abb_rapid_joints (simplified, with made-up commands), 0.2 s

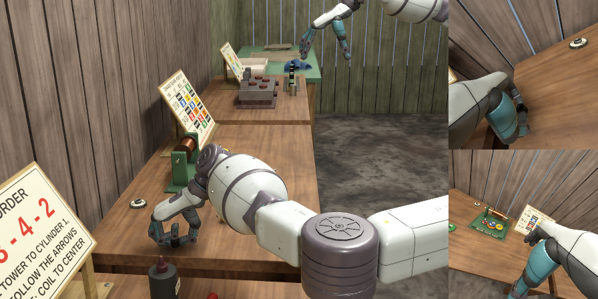R joints 39 113 27 107 106 -75 27, 618 -461 1232, 0 0 -100, 100 0 0, 119, tips 21 -14 152, 30 130 154, 6 130 155. L joints 124 43 -88 94 52 -81 78, 896 221 855, 1 -1 -100, -91 -42 -1, 6, tips 24 -38 133, 27 -75 135, 9 -54 83. Torso joints 282. Camera 427 1154 1483, 31 -89 -34, -95 -32 -4
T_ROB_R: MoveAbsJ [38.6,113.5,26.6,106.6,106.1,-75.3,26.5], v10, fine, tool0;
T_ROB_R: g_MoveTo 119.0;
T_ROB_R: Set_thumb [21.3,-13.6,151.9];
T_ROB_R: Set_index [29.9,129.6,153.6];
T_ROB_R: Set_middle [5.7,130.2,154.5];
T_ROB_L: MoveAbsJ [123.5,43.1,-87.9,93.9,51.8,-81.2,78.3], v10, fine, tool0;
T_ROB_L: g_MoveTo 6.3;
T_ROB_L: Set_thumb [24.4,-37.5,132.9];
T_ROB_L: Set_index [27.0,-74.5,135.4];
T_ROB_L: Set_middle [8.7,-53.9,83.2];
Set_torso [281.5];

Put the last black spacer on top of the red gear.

T_ROB_R: MoveAbsJ [38.7,113.4,26.6,106.6,106.0,-75.3,26.5], v10, fine, tool0;
T_ROB_L: MoveAbsJ [124.6,42.8,-86.9,93.9,52.7,-82.7,77.6], v150, fine, tool0;
T_ROB_L: g_MoveTo 0.0;
T_ROB_L: Set_thumb [25.3,-45.7,130.0];
T_ROB_L: Set_index [28.3,-65.6,131.4];
T_ROB_L: Set_middle [8.7,-53.7,80.3];
